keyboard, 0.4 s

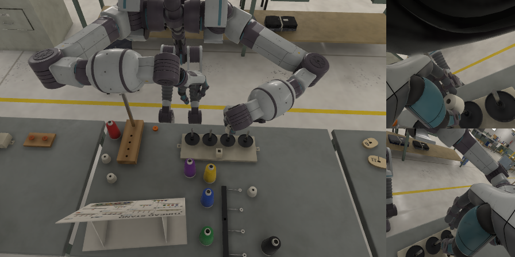R -2 736 682, 0 100 1, 80 -1 61, 33, tips 21 31 153, 34 85 155, 9 84 155. L 178 938 679, 0 100 -1, 12 -1 -99, 30, tips 22 -31 153, 34 -82 154, 9 -81 155. Base. Camera 1850, 0 81 58, 100 0 0

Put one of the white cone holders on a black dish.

R> x1 L> f12 x15
